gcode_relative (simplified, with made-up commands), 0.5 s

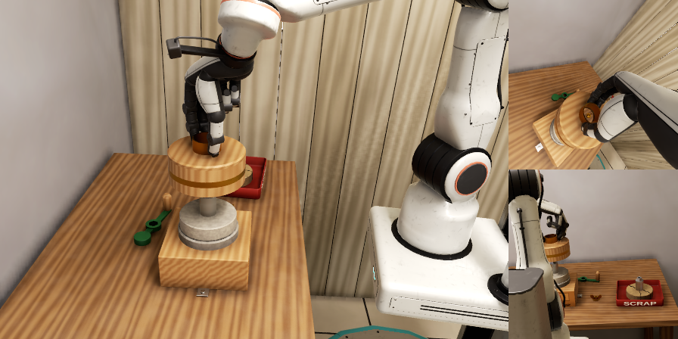R 545 99 298, 1 0 -100, 57 -82 0, 47, tips 22 31 177, 34 99 178, 9 99 178, -14 60 80, -31 59 72. Base. Camera 348 844 641, 12 -87 -47, -99 -16 4

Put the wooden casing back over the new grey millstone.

G91 G1 X0.1 Y-0.7 Z-22.6 A0.3 B0.4 C0.0 S31.8
